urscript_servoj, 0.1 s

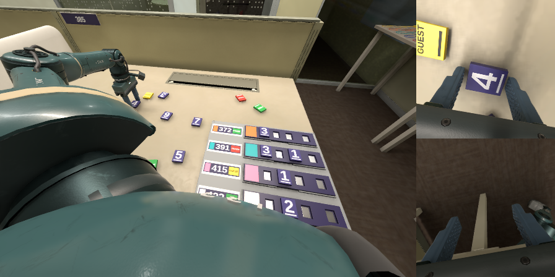R joints 95 45 -96 76 -86 88 -91, 551 -296 111, 1 -1 -100, -85 -53 0, 72. L joints 73 89 -92 53 -77 74 -96, 294 732 17, 2 0 -100, -84 -54 -1, 58. Torso joints 284. Base. Head 42 49. Camera 87 52 458, 48 44 -76, 67 -74 0
servoj([1.6586, 0.7821, -1.6830, 1.3326, -1.5059, 1.5354, -1.5829]) # right
rq_move(89) # right
servoj([1.2749, 1.5550, -1.6113, 0.9193, -1.3512, 1.2924, -1.6686]) # left
rq_move(120) # left
set_torso([0.284])
set_base([0.000, 0.000, 0.0000])
set_head([0.7361, 0.8636])

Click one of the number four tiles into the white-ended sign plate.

rq_move(203) # left
set_base([0.000, 0.000, -0.0004])
set_head([0.7338, 0.8628])
